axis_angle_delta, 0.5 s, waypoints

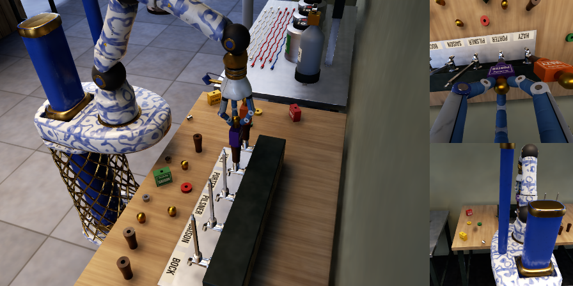R 525 -62 306, 1 0 -100, 59 81 0, 23, tips 0 -20 146, 18 10 146, -16 9 147. Base. Camera 763 -865 941, -27 70 -66, 94 33 -4

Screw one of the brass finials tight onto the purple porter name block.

position: -0.1 0.1 0.1; rotation: 0.01 0.00 -1.00 60.8; gripper: 0.8; thumb: 0.0 0.8 -0.3; index: -0.9 -0.4 -0.4; middle: 0.9 -0.5 -0.5
base: 0.0 0.0 0.0
